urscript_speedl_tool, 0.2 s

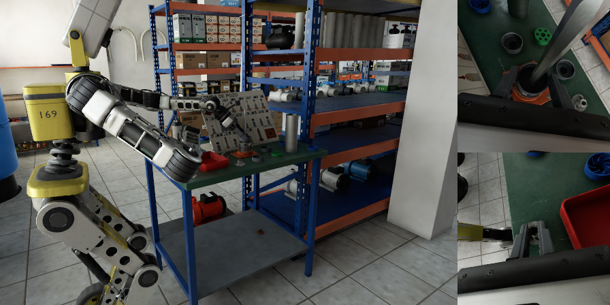R -212 401 1163, -35 71 62, 87 0 49, 15. L 69 337 1332, 70 71 -6, -8 -1 -100, 52. Base. Camera 426, -1 30 95, 100 2 0

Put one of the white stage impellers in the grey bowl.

speedl(in_tool([0.023, 0.000, -0.024, 0.00, 0.00, 0.00]), a=5) # right
rq_move(234) # right
speedl(in_tool([-0.025, -0.002, 0.027, 0.00, 0.00, 0.00]), a=5) # left
rq_move(142) # left
set_base([0.000, 0.000, 0.00])
